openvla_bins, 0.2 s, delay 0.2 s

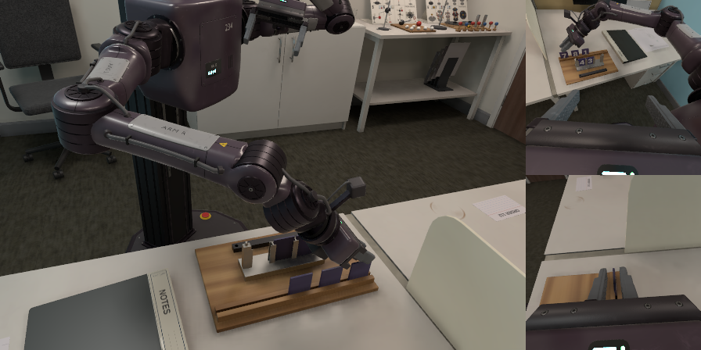R 183 140 692, 68 45 59, 33 53 -78, 20. L 21 -309 888, -25 92 -31, -97 -25 4, 110. Base. Camera 575, 6 -84 -54

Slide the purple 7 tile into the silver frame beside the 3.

130 135 133 128 128 128 46 128 128 128 128 128 128 255 128 128 128
